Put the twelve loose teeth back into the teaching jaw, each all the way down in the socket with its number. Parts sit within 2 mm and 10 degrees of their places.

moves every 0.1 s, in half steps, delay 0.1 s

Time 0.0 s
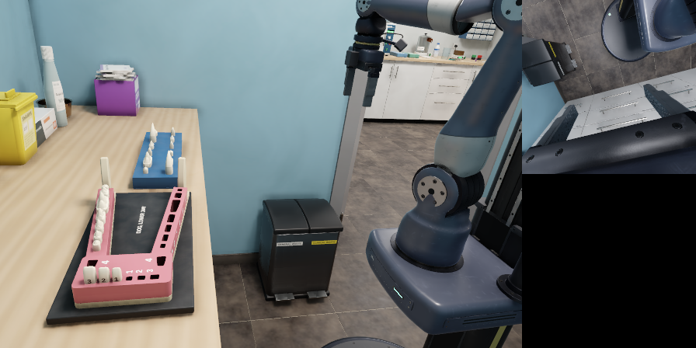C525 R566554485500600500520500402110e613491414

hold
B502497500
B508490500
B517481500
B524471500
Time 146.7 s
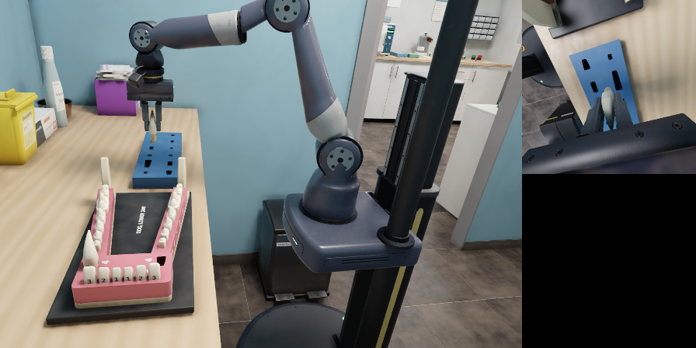C525 R433582473500600500402500482018e515500467

R531490399
R532490396
R531492399498500501500
R531492399
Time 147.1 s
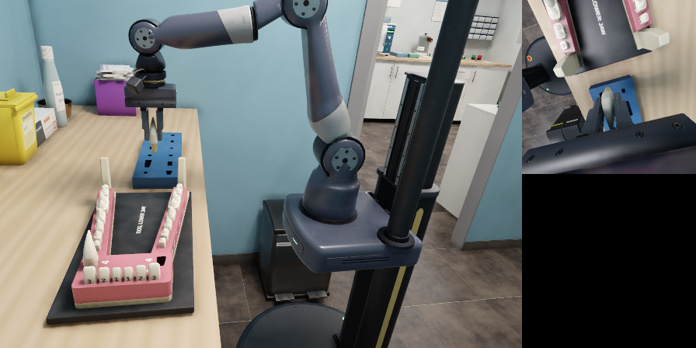C525 R440580450500600501402501482018e521497459

R532492401
R533494398
R532494396
R530496397
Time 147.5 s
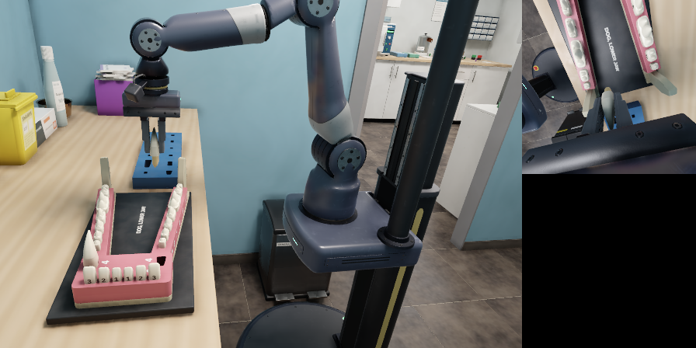C525 R446579430500600500402500482018e525497453

R531498399
R532500401
R533500398
R533502398
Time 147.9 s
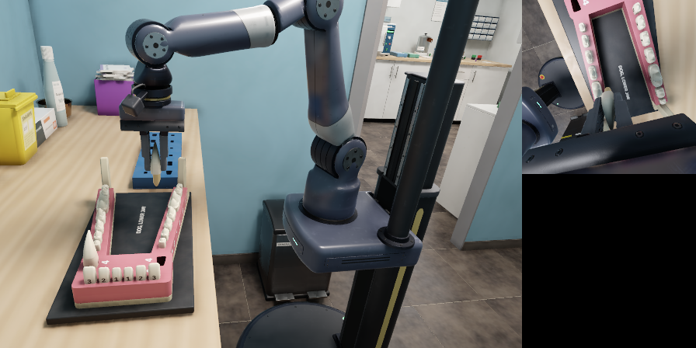C525 R454578404500600500402500482018e525498446

R532508396
R531512399
R529518404
R526526414
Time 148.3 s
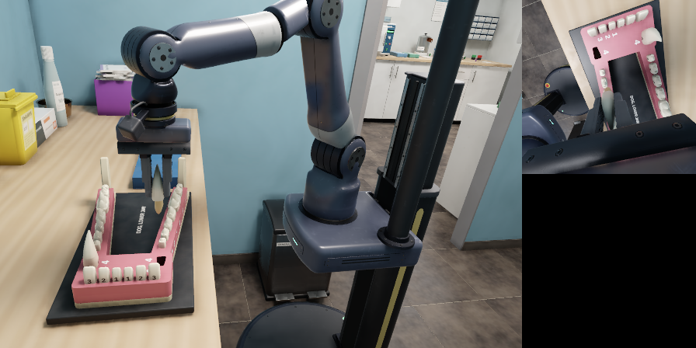C525 R461580381500600501402500482018e523501435

R519534442
R512538468
R504534488
R501526497
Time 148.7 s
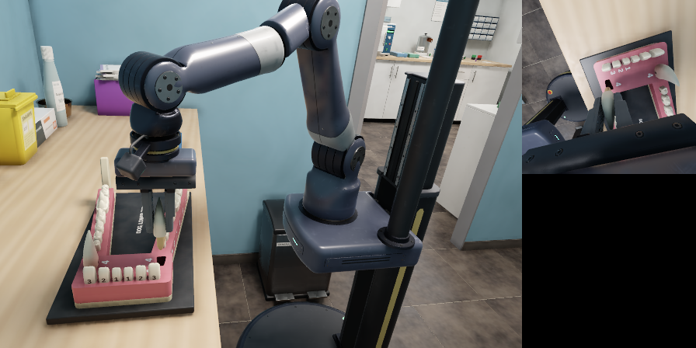C525 R465587367500600501402500482018e521506427

R501512502
hold
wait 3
R500498504
R500498506
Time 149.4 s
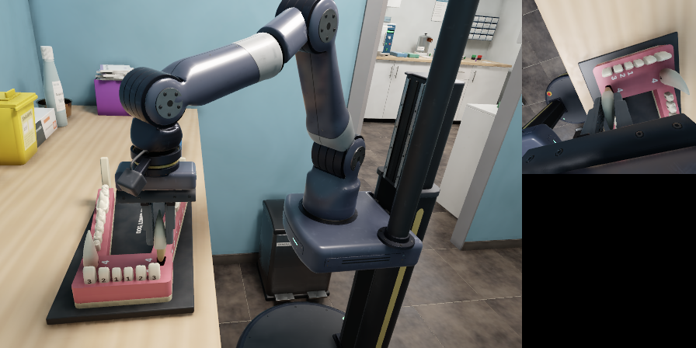C525 R465591366500600500402500482018e520507426

hold
hold
hold
R501502502
R501506502
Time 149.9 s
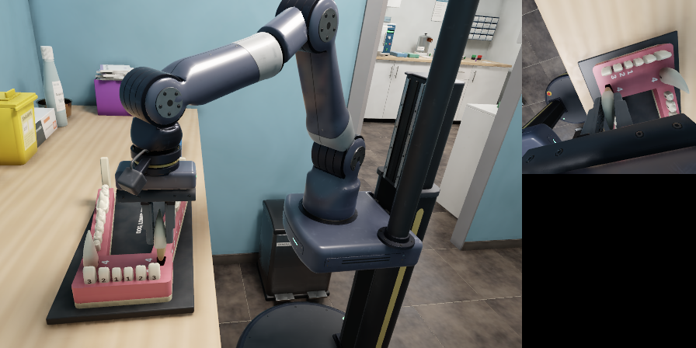C525 R465591367500600500402500482018e520506426

R501508504
R501508504
R501508504
R501508502
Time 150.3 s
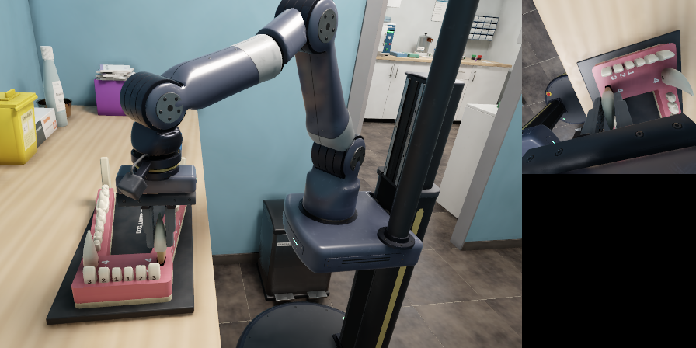C525 R465593367500600500402500482018e520507426

R501508502
R501508502
R501508502
R501508504
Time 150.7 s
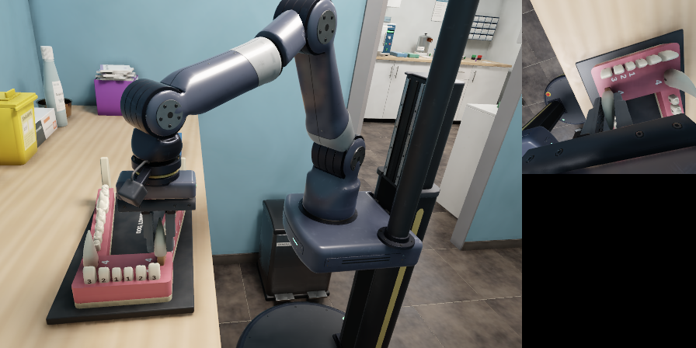C525 R465596367500600500402500482018e520507425

R501508504
R501508502
R501508502
R501508502
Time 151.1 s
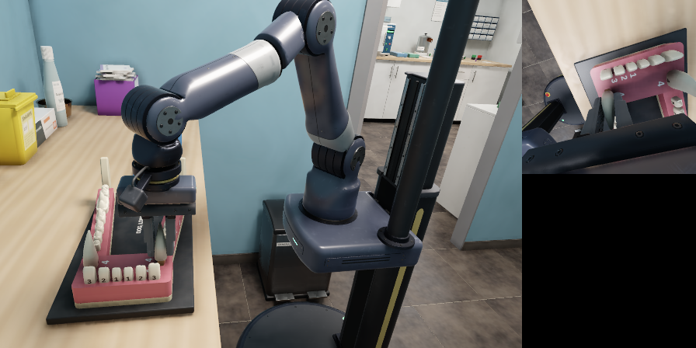C525 R465598367500600500402500482018e519508425

R501508502
R501508504
R501506504
hold
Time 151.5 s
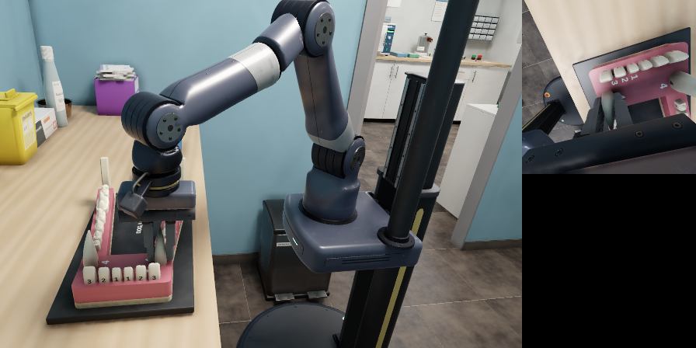C525 R465600367500600500402500482018e519508424

hold
R501500502500500500512
hold
hold
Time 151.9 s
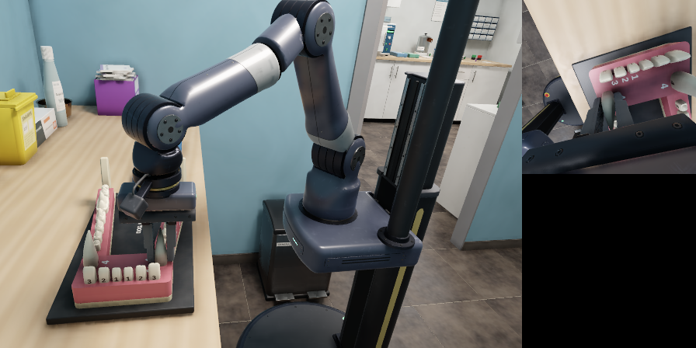C525 R465600367500600500402500482020e519508424

hold
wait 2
R501486502
R501472502
R501456504
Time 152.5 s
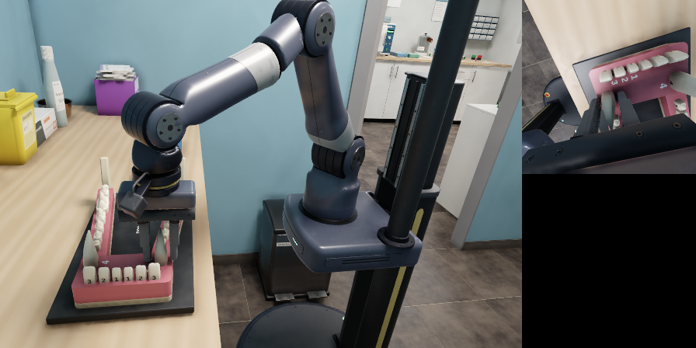C525 R465599367500600500402500482030e519508424

R501444504500500500540
R501426504500502500540
R501416504500502500540
R501412504500500500540
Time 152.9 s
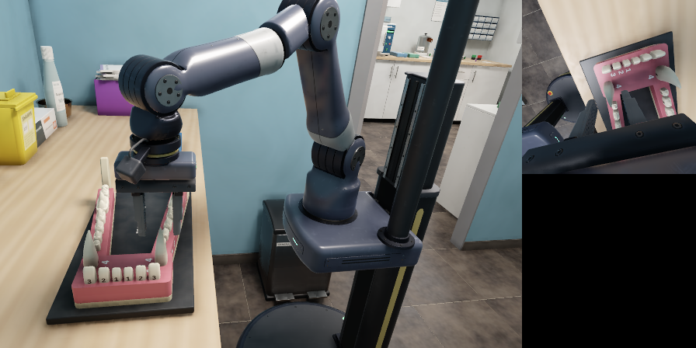C525 R465585367500600500402500483046e521506427

R501414504500500500540
R501426504500500500540
R501440502500500500540
R501456502500500500532
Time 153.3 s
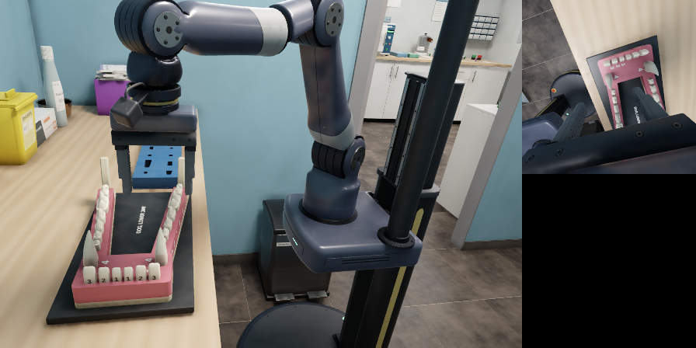C525 R465568367500600500402500482082e523504429

R503474503
R501486502
hold
hold
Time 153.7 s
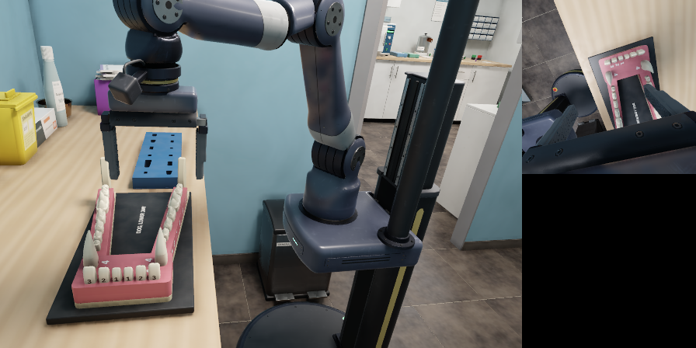C525 R465563367500600500402500482110e523504429

hold
hold
hold
hold
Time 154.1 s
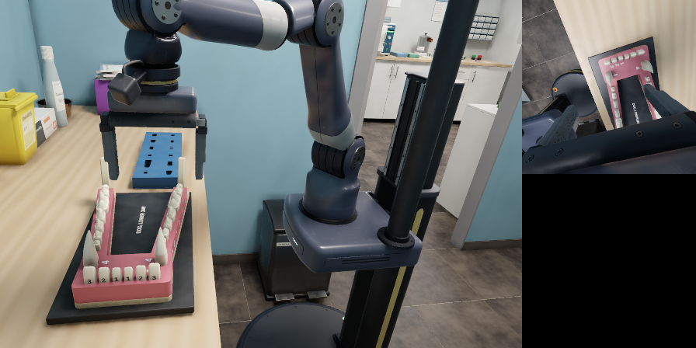C525 R465563367500600500402500482110e523504429

R501498504
hold
hold
hold
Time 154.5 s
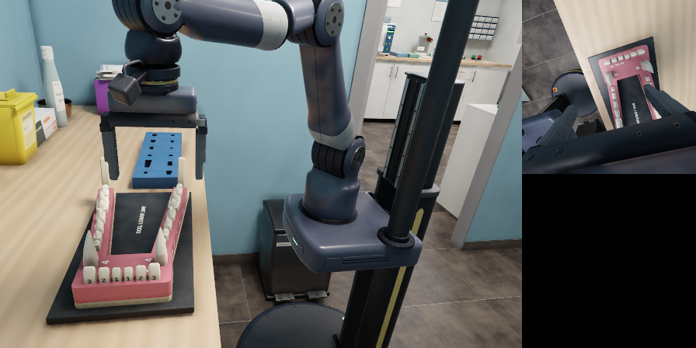C525 R465563367500600500402500482110e523504429

done
